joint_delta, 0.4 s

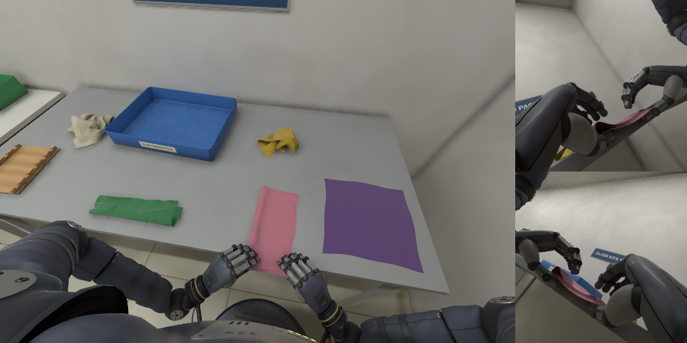R joints 33 39 -122 96 -111 -77 141, 282 -34 9, 60 71 -38, 24 29 93, 23, tips 16 28 124, 21 66 125, 4 68 125, -12 65 122, -28 67 109. L joints 32 43 -121 97 -115 -77 143, 278 55 14, 60 -71 -37, -24 28 -93, 26, tips 15 -27 124, 21 -67 125, 4 -69 125, -13 -66 122, -28 -67 109. Torso joints 787. Base. Head 10 52. Camera 124 13 642, 60 11 -79, 17 -98 0

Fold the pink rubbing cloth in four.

R506497486501505490496494t499501500i501497500m500495501r500494500l501494500 L497500499497498497501490t500496500i500506500m500506500r500507500l500507500 B500500500 E500500
